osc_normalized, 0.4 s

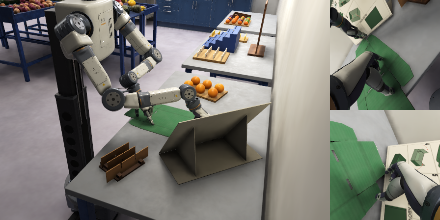R 661 -182 889, -4 -23 -97, 96 27 -10, 50, tips 16 2 125, 15 90 126, 6 44 75, -10 40 66, -22 39 60. L 351 -94 863, 5 13 -99, -88 47 1, 69, tips 12 8 123, 15 -108 123, 6 -44 74, -10 -40 66, -22 -39 60. Base. Camera 700 -1262 1624, -17 85 -50, 97 22 4

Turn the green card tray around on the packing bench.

[-0.178, 0.100, 0.031, 0.026, -0.040, -0.065, 0.49, 0.000, 0.083, 0.001, 0.001, -0.094, 0.000, 0.000, 0.000, 0.000, 0.000, 0.000, 0.000, 0.000, 0.000, 0.000, 0.000, 0.001, 0.003, 0.000, 0.000, 0.000, -0.42, 0.000, 0.000, 0.000, 0.000, 0.000, 0.000, 0.000, 0.000, 0.000, 0.000, 0.000, 0.000, 0.000, 0.000, 0.000, 0.000, 0.000, 0.000]
